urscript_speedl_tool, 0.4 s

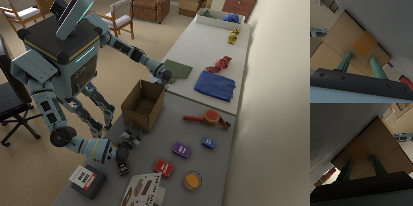R -88 841 488, 31 14 94, -80 -49 34, 56. L 30 837 756, -45 12 -89, 80 50 -33, 57. Base. Camera 905, 2 78 63, 100 -3 0

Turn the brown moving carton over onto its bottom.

speedl(in_tool([-0.005, 0.006, -0.028, 0.00, -0.03, 0.00]), a=5) # right
rq_move(126) # right
speedl(in_tool([-0.004, -0.005, -0.025, -0.01, -0.03, 0.00]), a=5) # left
rq_move(123) # left
set_base([0.000, 0.000, 0.000])
